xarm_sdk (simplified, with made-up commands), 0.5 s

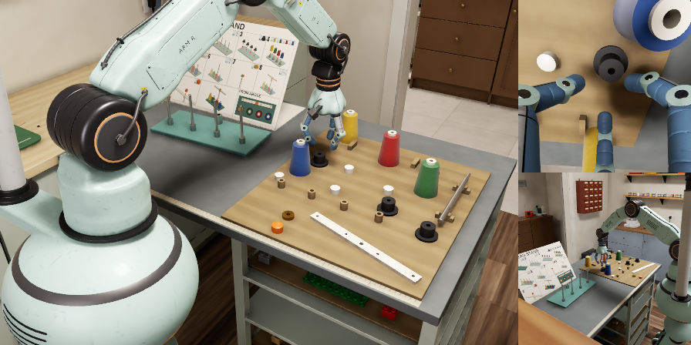R 598 -98 72, 1 0 -100, 41 91 0, 48, tips 0 -32 146, 28 16 146, -27 16 146. Base. Camera -457 -629 707, 69 49 -53, 57 -82 -2
arm.set_servo_cartesian([598.4, -98.5, 72.2, -180.0, 0.6, 156.0])
arm.set_gripper_position(285)
arm.move_thumb(0.0, -31.6, 146.1)
arm.move_index(27.8, 15.9, 146.5)
arm.move_middle(-27.4, 16.1, 146.3)
base.move(0.0, 0.0, 0.0)

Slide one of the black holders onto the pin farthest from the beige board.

arm.set_servo_cartesian([589.5, -95.0, 67.2, -180.1, 0.2, 152.2])
arm.set_gripper_position(288)
arm.move_thumb(0.0, -31.7, 146.1)
arm.move_index(28.1, 16.0, 146.5)
arm.move_middle(-27.5, 16.2, 146.2)
